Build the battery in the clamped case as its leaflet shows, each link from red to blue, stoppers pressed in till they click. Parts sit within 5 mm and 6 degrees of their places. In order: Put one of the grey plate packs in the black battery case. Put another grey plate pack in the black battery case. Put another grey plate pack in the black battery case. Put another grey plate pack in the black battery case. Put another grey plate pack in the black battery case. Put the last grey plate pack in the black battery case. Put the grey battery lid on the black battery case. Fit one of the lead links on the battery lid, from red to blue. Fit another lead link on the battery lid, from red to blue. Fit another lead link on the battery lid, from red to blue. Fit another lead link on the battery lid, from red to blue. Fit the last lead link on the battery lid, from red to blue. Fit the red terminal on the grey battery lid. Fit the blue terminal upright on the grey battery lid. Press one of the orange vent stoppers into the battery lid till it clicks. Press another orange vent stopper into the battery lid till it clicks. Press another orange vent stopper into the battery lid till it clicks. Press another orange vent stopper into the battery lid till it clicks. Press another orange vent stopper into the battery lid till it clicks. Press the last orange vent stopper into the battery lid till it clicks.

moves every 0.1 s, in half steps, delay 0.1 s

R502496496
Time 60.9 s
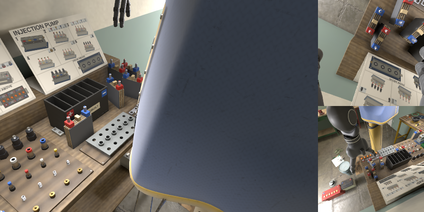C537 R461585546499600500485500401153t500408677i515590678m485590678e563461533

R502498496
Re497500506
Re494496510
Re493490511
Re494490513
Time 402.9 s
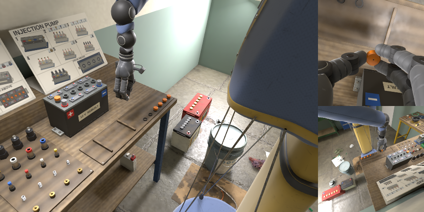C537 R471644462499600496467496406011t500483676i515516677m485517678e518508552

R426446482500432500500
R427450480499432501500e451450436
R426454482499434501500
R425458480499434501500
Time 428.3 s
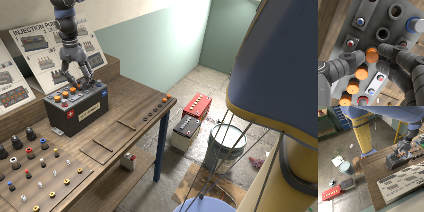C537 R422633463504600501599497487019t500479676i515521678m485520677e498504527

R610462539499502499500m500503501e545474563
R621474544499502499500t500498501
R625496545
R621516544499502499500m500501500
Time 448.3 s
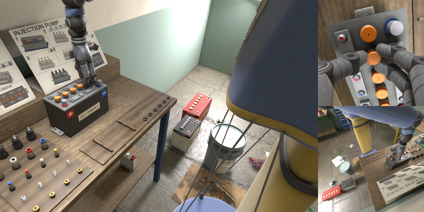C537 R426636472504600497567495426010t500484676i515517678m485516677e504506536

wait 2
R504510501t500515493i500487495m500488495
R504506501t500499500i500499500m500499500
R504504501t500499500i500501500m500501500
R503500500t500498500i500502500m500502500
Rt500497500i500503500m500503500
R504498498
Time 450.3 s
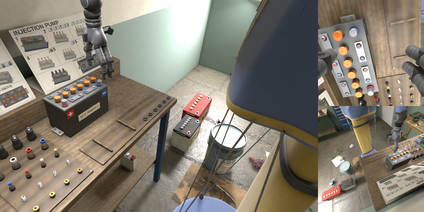C537 R446612462500600499568499426119t500429677i515570679m485570679e511488542

R556472473i500513500
R539480482i500510499m500510499
R522492491t500494499
Rt500496499
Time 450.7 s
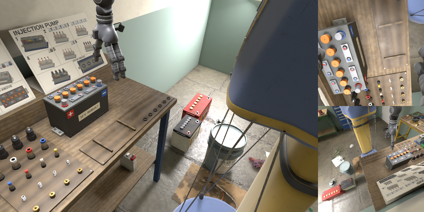C537 R456607457499600500567500426153t500411677i515589678m485589678e513481543

hold
hold
hold
hold
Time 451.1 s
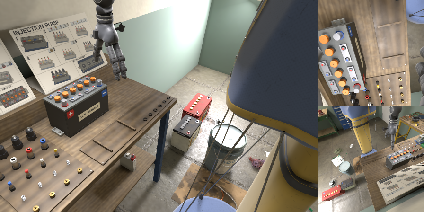C537 R456607456500600500567500426153t500408676i515590678m485591678e513481543

hold
hold
hold
hold
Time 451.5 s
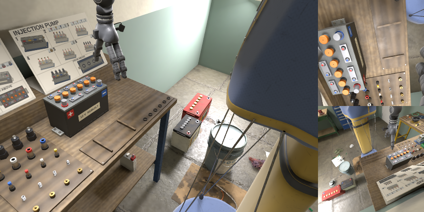C537 R456607457500600500567500426153t500408676i515590678m485591678e513481543

hold
hold
hold
hold
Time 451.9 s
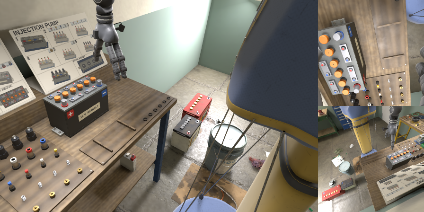C537 R456607457500600500567500426153t500408676i515590678m485591678e513481543

done
